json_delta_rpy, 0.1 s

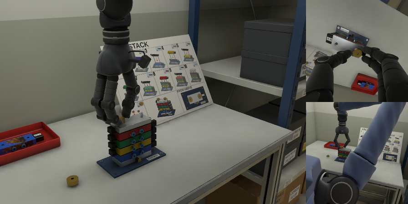R 642 -110 144, 1 0 -100, -16 99 0, 29, tips 0 -27 176, 15 25 178, -15 25 178. Base. Camera 152 331 427, 61 -71 -36, -76 -65 0

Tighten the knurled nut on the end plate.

{"arm": {"rotation": {"roll": -0.1, "pitch": -0.1, "yaw": 11.0}}}
